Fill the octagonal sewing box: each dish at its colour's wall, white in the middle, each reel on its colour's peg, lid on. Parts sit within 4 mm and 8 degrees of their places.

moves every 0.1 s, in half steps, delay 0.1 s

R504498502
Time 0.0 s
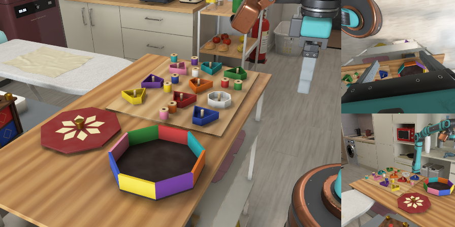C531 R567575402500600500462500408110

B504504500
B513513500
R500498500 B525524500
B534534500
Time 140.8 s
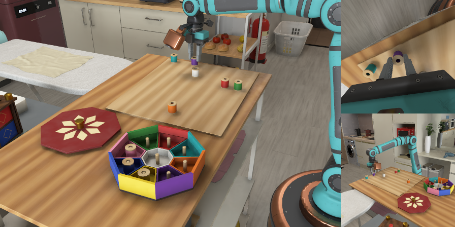C531 R524638588500600500578500438029

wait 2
R500484498
R500470498
R502448498
R502434494
R499422478
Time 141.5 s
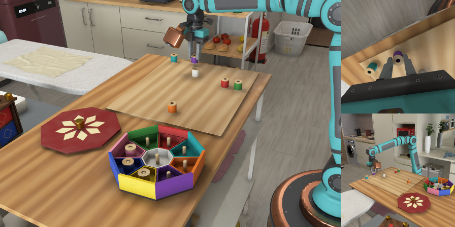C531 R524634588500600500578500438029

R495418454
R488428411
R483442371
R479464340
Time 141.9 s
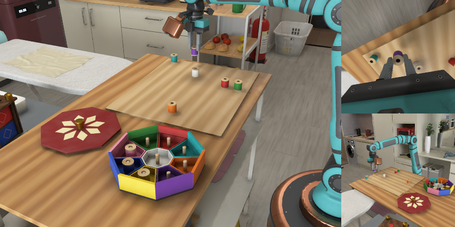C531 R523623581500600500578500438029

R476480326
R476492320
R474496318
R476498318
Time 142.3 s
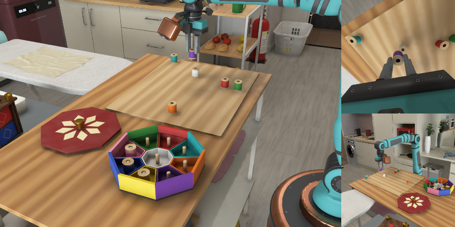C531 R519619555500600501578500438029

R476498318
R476498318
R476498318
R474498318
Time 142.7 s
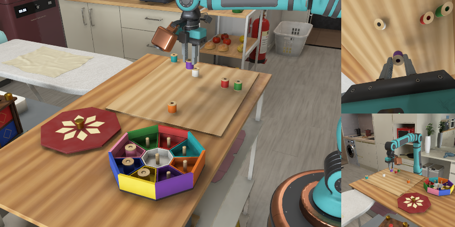C531 R515619527500600501578500438029

R476498318
R476500318
R476500318
R476500318
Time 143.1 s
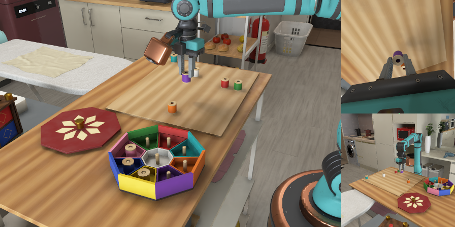C531 R510619496500600501578500438029

R474498318
R476498318
R474498318
R476498318
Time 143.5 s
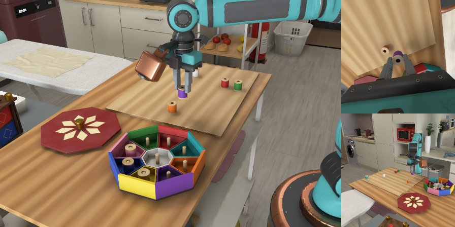C531 R506619472500600501578500438029

R474500318
R476498318
R474500318
R476498318
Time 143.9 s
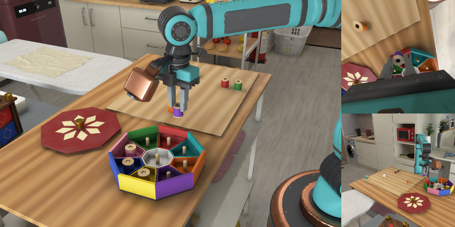C531 R501619441500600501578500438029

R476500320
R478502328
R479506342
R483514373
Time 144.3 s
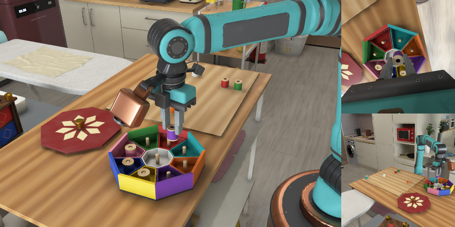C531 R498619417500600501578500438029

R488520407
R494516445
R498508474
R501502490
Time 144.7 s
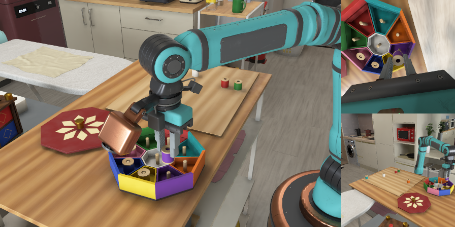C531 R496622402500600500578500438029

hold
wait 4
R504496502
R504496504
hold
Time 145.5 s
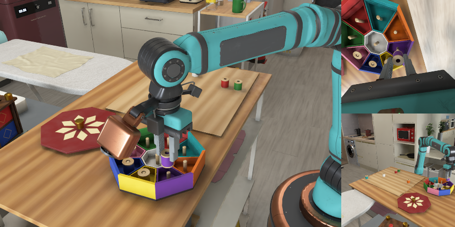C531 R496623402500600500578500438029

R504496504
hold
hold
R504510500
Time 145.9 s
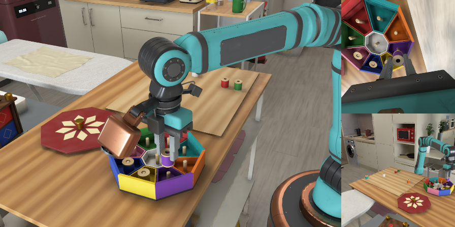C531 R496623402500600500578500438029

R504524500
R504534500
R502536502
R502530502
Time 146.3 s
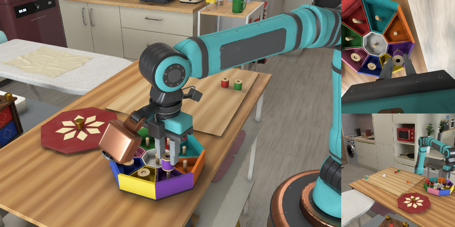C531 R496628402501600500578500438029

R502524502
hold
hold
hold
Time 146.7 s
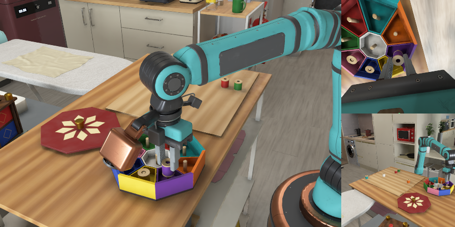C531 R496631402500600500578500438029

hold
R504512500
R504526500
R504536500
R502536502
